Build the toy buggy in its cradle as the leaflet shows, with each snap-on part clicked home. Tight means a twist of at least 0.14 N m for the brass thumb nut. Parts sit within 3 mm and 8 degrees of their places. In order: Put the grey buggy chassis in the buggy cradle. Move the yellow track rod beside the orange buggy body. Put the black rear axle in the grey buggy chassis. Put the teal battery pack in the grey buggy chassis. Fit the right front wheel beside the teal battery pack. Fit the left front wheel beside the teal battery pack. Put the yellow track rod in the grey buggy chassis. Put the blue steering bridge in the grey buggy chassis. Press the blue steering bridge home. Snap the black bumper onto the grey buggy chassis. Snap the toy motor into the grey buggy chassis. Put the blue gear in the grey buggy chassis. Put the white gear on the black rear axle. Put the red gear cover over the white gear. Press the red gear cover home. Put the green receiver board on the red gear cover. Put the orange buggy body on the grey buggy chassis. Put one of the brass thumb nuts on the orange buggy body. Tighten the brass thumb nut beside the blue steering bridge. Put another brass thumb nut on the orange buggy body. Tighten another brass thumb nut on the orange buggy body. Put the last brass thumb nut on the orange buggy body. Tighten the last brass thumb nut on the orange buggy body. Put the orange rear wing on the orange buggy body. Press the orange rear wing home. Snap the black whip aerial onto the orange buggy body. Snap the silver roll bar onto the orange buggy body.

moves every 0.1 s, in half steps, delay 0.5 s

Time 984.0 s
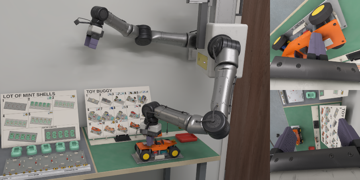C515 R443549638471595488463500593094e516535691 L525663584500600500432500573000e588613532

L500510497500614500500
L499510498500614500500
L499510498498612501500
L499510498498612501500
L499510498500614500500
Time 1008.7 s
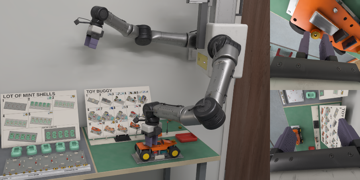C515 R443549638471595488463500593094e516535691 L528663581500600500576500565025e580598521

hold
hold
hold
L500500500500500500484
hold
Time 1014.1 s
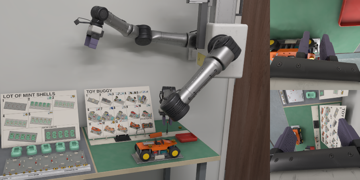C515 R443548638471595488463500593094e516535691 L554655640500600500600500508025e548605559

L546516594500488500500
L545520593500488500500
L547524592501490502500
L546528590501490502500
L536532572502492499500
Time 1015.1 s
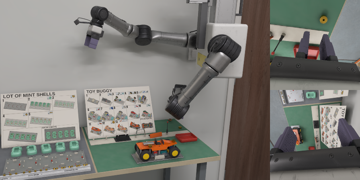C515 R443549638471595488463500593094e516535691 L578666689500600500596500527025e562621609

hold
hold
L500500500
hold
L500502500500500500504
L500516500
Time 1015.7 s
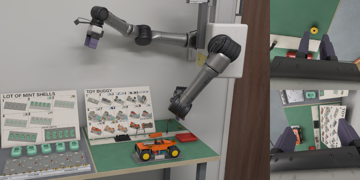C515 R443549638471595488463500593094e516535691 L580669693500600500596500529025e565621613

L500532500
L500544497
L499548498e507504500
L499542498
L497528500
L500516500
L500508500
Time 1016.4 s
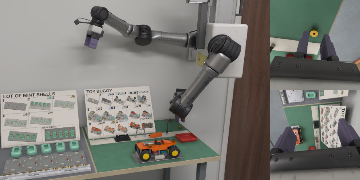C515 R443549638471595488463500593094e516535691 L580675693500600500596500529029e566622613

hold
hold
hold
L500500500500500500479
hold
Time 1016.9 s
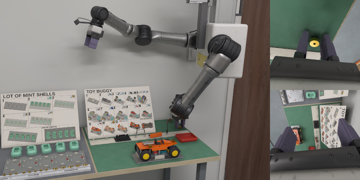C515 R443549638471595488463500593094e516535691 L580682693500600500596500529029e568623613

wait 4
L499490498
L497464495
L489440484
L474428459
L461428437
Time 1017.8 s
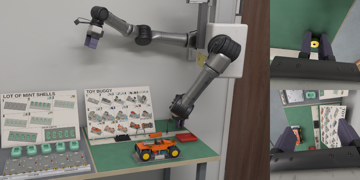C515 R443549638471595488463500593094e516535691 L579682693500600500596500529018e568623613

L451440422e449480423
L445454414
L442466409
L440474407
L439480406
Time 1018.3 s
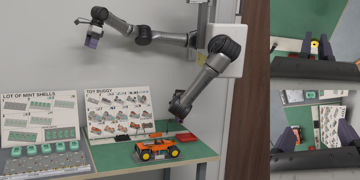C515 R443549638471595488463500593094e516535691 L576669687500600500596500529018e561621604

L439484406
L441490405500502500500
L439494406
L438496404
L439498406e500454410
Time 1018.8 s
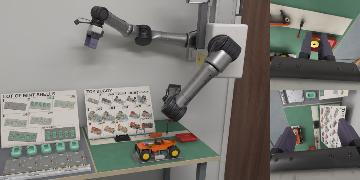C515 R443549638471595488463500593094e516535691 L560658661500600500596500529018e551614580

L439502406e505452416
L439506406e511456422
L439508406
L445508411
L455508429
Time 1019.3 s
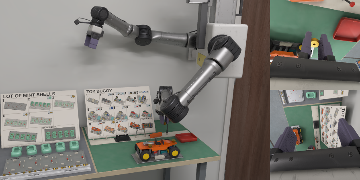C515 R443549638471595488463500593094e516535691 L545657638500600500596500528018e550604555

L467510450
L482506474
L491502487
hold
hold
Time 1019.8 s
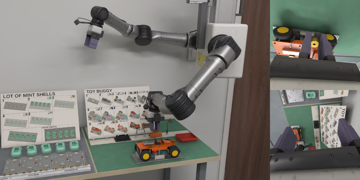C515 R443549638471595488463500593094e516535691 L530658614500600500596500528018e554594537

L500500500
hold
hold
L490502482
L480504465
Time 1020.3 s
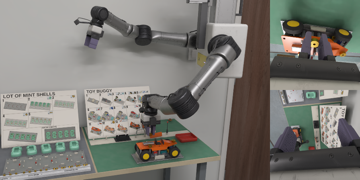C515 R443549638471595488463500593094e516535691 L526659608500600500596500528018e555593535

L475506454500502500500
L476508458
L484512474
L494514492
L500514500
L501512502
L500510500
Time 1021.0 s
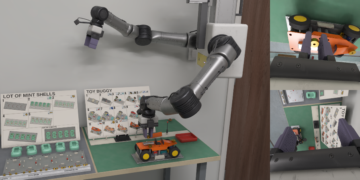C515 R443549638471595488463500593094e516535691 L521661600500600500596500527018e557590531

L500508500
hold
L500502500
hold
hold
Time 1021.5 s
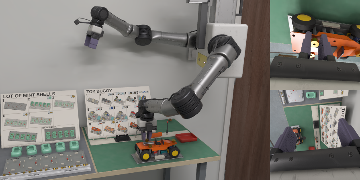C515 R443549638471595488463500593094e516535691 L521664599500600500596500527018e557591531

L500502500500500500510
L500502500500500500508
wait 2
L500496500500494500500
L502486499500484500500
L502484499500458500500
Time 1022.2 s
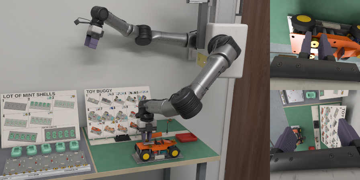C515 R443549638471595488463500593094e516535691 L521664599500600500596500527028e557591531

L500490497500420500500e513510498
L499498498500394500500e517520500
L499500498500386500500
L502500499500384500500
L502500499500384500500
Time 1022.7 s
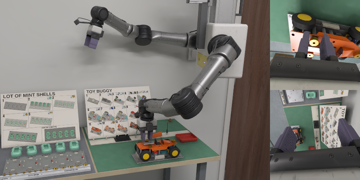C515 R443549638471595488463500593094e516535691 L521662599500600500591500541026e558592531

L500500497500384500500
L500500497500384500500e525524507
L500500497500384500500
L499500498500384500500
L502500499500386500500
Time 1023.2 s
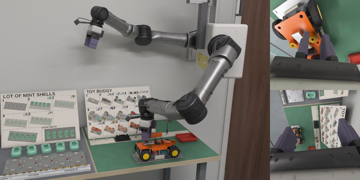C515 R443549638471595488463500593094e516535691 L521662599500600500502500600026e564599531

L502500499498386501500e526532513
L500500497498384501500
L499498498500384500500
L502498499500390500500
L502500499500398500500e529528524
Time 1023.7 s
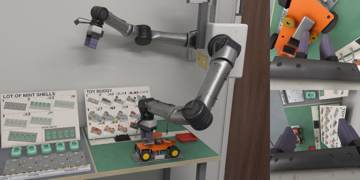C515 R443549638471595488463500593094e516535691 L521662598500600500420500559026e572607534

L502502499500420500500
L499500498500452500500e518520519
L499500498498478501500
L500500500498492501500e512514514
Le511512512
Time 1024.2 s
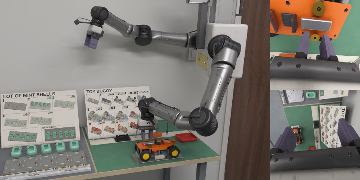C515 R443548638471595488463500593094e516535691 L522662598500600500411501455026e579615540

L501500502500500500500
hold
hold
hold
L500500500500500500473
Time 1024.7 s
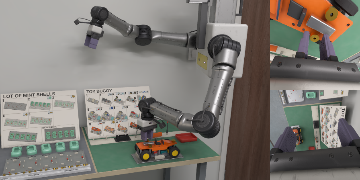C515 R443549638471595488463500593094e516535691 L522662597500600500419500442026e583619544

hold
hold
hold
hold
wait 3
L500504500
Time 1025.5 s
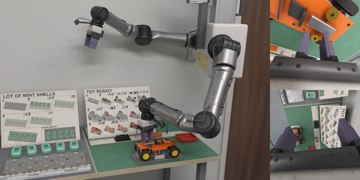C515 R443549638471595488463500593094e516535691 L522662597500600500419500442018e583620544

L500514500
L500516500500524500500
L500510500500568500500
L500510500500600500500e470466467
L500510500500612500500
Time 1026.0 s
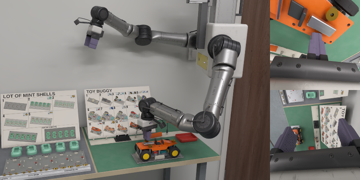C515 R443549638471595488463500593094e516535691 L522662597500600500419500442000e583620544

L502510499500614500500
L502510499500612500500
L502510499500612500500
L502510499500614500500e469466480
L502510499500614500500e469466483
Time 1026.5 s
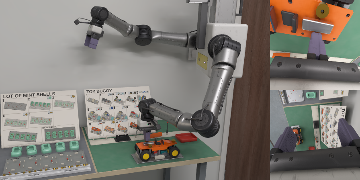C515 R443549638471595488463500593094e516535691 L521663597500600500400500500000e578614539

L502510499500612500500e471468486
L502510499498612501500
L502510499500614500500
L502510499500614500500
L502510499500612500500
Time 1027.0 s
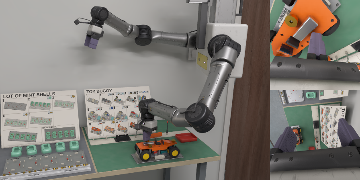C515 R443549638471595488463500593094e516535691 L521663597500600501449499586000e570605533

L500510500498612501500
L500510500498614501500
L500510500500614500500e473470497
L500510500500612500500
L500510500500612500500
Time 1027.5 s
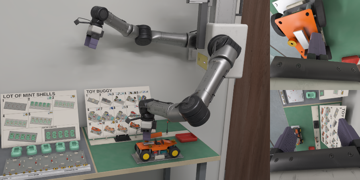C515 R443549638471595488463500593094e516535691 L522663597500600501547499589000e564597530

L500510500500612500500
L500510500500614500500
L500510500500614500500
L500510500500614500500
L500510500500612500500e476472504
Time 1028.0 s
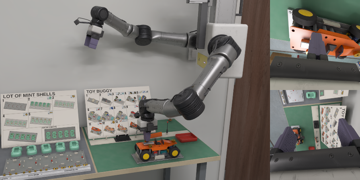C515 R443549638471595488463500593094e516535691 L522663597500600500599500516000e558590529

L500510500500612500500
L500510500500614500500
L500510500500614500500
L500510500500612500500
L500510500500608500500
